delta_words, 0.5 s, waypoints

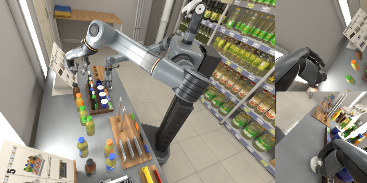R -128 782 960, -1 100 0, 11 0 -99, 22, tips 16 28 123, 25 66 125, 6 66 124, -13 40 67. L -207 361 515, -1 100 0, 100 1 -5, 18, tips 17 -30 123, 25 -64 125, 6 -64 124, -13 -40 66. Base. Camera 815, 11 64 76, 99 -17 0

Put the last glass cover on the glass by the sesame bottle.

R down 2 tipaway 0 close 15t500507500i500491500m500490500r500500500 L right 0 close 1t500500500i500501500m500500500r500500500 B500500500
